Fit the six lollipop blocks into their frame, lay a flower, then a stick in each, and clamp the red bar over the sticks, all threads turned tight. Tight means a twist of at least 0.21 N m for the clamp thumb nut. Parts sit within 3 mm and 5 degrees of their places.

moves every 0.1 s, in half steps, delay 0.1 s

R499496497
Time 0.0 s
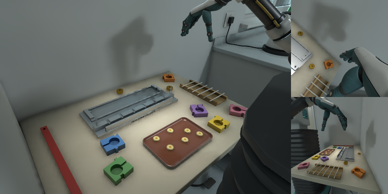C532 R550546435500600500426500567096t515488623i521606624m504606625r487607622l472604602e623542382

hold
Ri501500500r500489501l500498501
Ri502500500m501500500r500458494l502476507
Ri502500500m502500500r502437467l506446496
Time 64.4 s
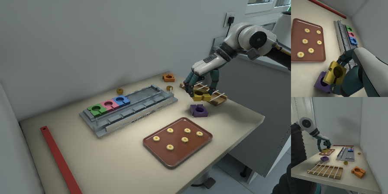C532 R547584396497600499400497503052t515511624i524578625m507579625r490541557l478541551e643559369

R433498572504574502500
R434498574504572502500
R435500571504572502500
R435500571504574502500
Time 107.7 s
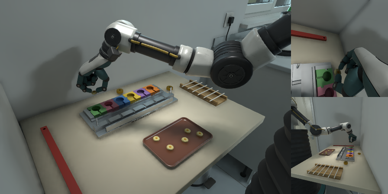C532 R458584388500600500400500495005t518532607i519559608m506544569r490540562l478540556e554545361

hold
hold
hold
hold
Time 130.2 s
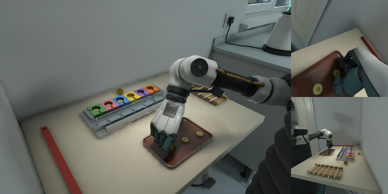C532 R520606347500600500454500411011t517528606i517565608m507543574r490540566l479539559e605563356

R499498498500500500500t501502500i501494500
Rt500503500i500494500
Rt500499500i500499499
Rt500501499i500498498m500500499r500500499
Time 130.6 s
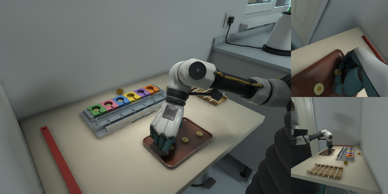C532 R520607347500600500454500411007t517529607i518560609m507543574r490540566l479539559e605563356

Rm500500497r500500498l500500498
Rt500503499i500498499r500500497
Rm500500497l500500498
Rr500501498
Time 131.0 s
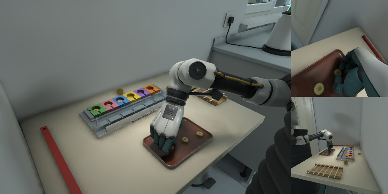C532 R520607347500600500454500411006t517530606i518560608m507543572r490540563l478539557e605563356

R499496498t500501499m500500498l501501499
R499490498
R497468499
R497446503500502500500
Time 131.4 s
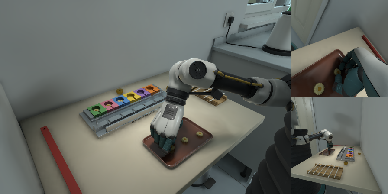C532 R520606347500600500454500411005t517531606i518559607m507543569r490541562l479540556e605563357

R486436522500506500500
R475438545500510500500
R461452571500516500500
R451466589500522500500
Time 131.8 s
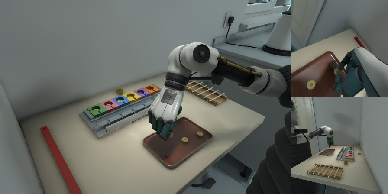C532 R516593353500600500450500413005t517531606i518559607m507543569r490541562l479540556e602558370

R445482602500526500500
R439490610500526500500
R436496614500528500500
R437496615500528500500
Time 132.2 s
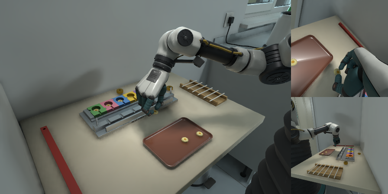C532 R505591375500600500435500424005t517531606i518559607m507543569r490541562l479540556e594549384

R438498615501528502500
R438500615501528502500
R444512606503526501500
R451526591502522499500
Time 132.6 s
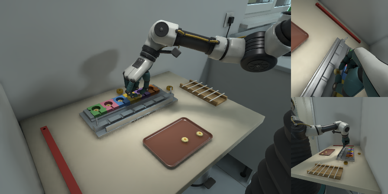C532 R492591400500600499421499438005t517531606i518559607m507543569r490541562l479540556e581543388

R467544558503514501500
R484550527503508501500
R498536505
hold
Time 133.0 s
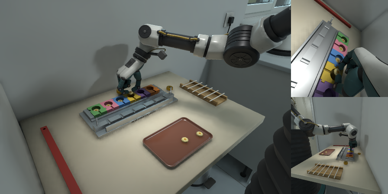C532 R486600411500600499416500446005t517531606i518559607m507543569r490541562l479540556e572541385

hold
hold
hold
hold
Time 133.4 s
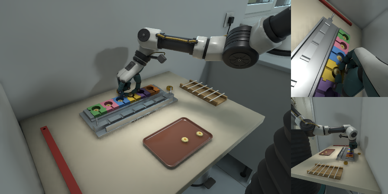C532 R486601411500600500416500446005t517531606i518559607m507543569r490541562l479540556e572541385

R503498497i500499500
Ri500499500
Rt500498501i500502500
Rt500495501i500505500
R502492499t499492500i499511500m500500501r500500501l500500501
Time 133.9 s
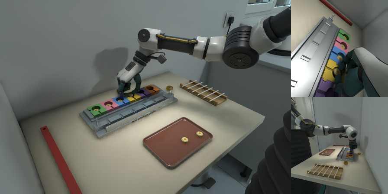C532 R486601411500600500416500446007t517530606i518560608m507543569r490541562l479540556e572541385

R502486499t500495500m500500503r500500502l500500502
R501476497t500498500m500500504
R503472497r500500502
R501478497l500499501
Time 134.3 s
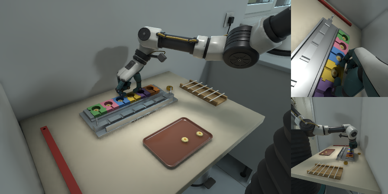C532 R486598411500600500416500446018t517524606i517570608m507543573r490541564l479540558e573541386

Rm500500501r500499501
Rr500499501
R501496497l500500501
R503492497
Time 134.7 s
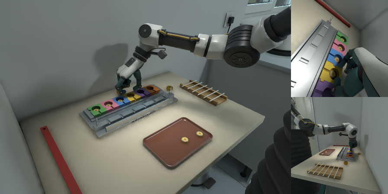C532 R486597411500600500416500446018t517524607i517570608m507543574r490540566l478539559e573541386

R511474488500496500500
R523458475500490500500
R544462449500480500500
R563478425500470500500
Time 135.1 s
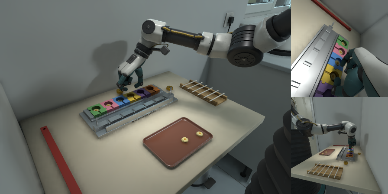C532 R490591406500600500420500440018t517524607i517570608m507543574r490540566l478539560e580542389

R575492410500464500500
R579496405500462500500
R579498405497462499500
R578498407497462499500
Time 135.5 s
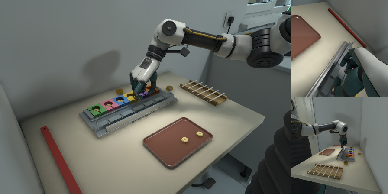C532 R506590387500600501438500422018t517524607i517570608m507543574r490540566l478539560e596544391

R577498405499462498500
R577498405500462500500
R574502408498464501500
R571508414497466499500
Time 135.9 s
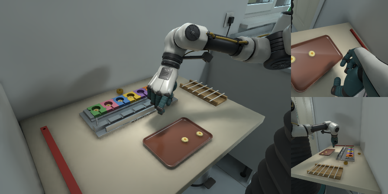C532 R521591369499600501461500408018t517524607i517570608m507543574r490540566l478539560e607545389

R561522421499470498500
R553538433499474498500
R532550457499482498500
R514552480
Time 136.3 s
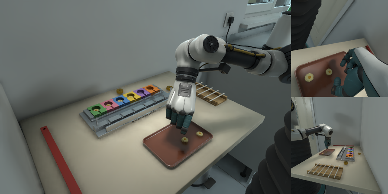C532 R532598355500600500478500402018t517524607i517570608m507543574r490540566l478539560e613553378

R502534493500498500500
R499512498
hold
hold
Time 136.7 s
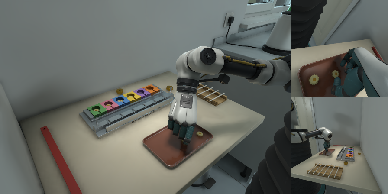C532 R533602355500600500479500402018t517524607i517570608m507543574r490540566l478539560e613555374

R499498498
hold
R497500499
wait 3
R499514498t500505500i500495500
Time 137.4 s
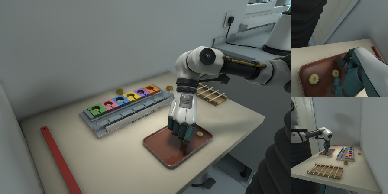C532 R533603355500600500479500402018t517524607i517570608m507543574r490540566l478539560e613555374

R499528496
R499522496i500495500
Ri500495500
R497498499t500501500i500495500
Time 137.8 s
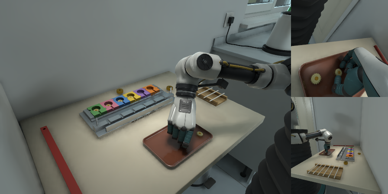C532 R532607355500600500479500402010t517529607i517565608m507543574r490540566l478539560e613557371

Rt500502500i500495500
R499498498t500503500i500495500
Rt500500499i500499499
Rt500500499i500499499m500500498r500500498l501500498
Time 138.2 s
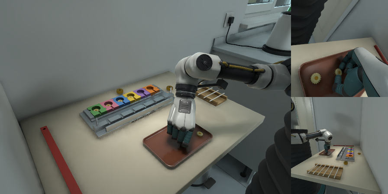C532 R532607355500600500479500402007t517530607i518561609m507543574r490540566l478539560e612557371

Rm500500497r500500497
Rt501502499i501498499l500500497
Rm500500498r500501498
R499496498m500500498
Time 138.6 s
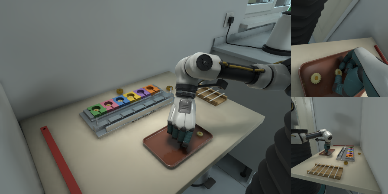C532 R532607355500600500479500402007t517530606i518560607m507543571r490540563l479539557e612557371

R499490498t500501500i500498500
R499470498r500500499
R498450501
R489440517500506500500
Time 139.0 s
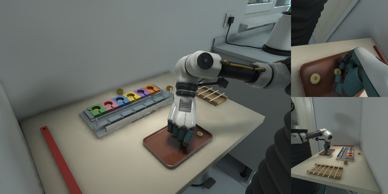C532 R532603355500600500479500402006t518531606i518560608m507543569r490541562l478539556e613555375

R478440535500512500500t500502499i500497499
R467452556500520500500
R457464570500526500500
R448478586500532500500
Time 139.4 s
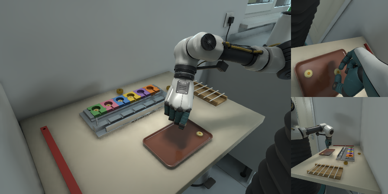C532 R527593364500600500469500405005t518531606i518560608m507543569r490541561l478539556e610545389

R444488594500534500500
R441494599500536500500
R441496599500536500500
R440498601500538500500
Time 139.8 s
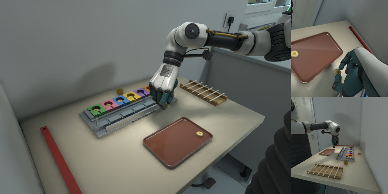C532 R516591383500600500447500415005t518532606i518559608m507543569r490541561l478539556e604538396

R441498603501538502500
R441500599503536501500
R443502596502534499500
R446514589502532499500
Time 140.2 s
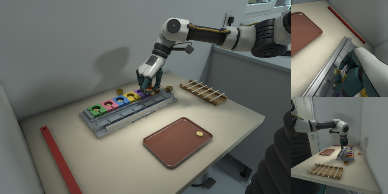C532 R504591405500600499427500432005t518532606i518559608m507543569r490541561l478539556e592538396

R456528575503528501500
R473544545503518501500
R488548521
R499534503502502499500
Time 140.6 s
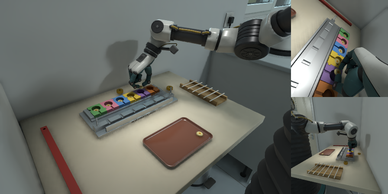C532 R496598419500600499416500445005t518532606i518559608m507543569r490541561l478539556e581539392

hold
hold
hold
hold
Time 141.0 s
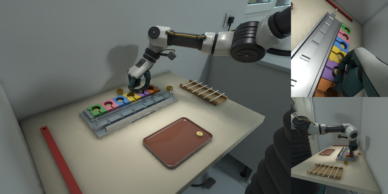C532 R496601419500600500416500446005t518532606i518559608m507543569r490541561l478539556e580539391

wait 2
R503494497
hold
R503496497
hold
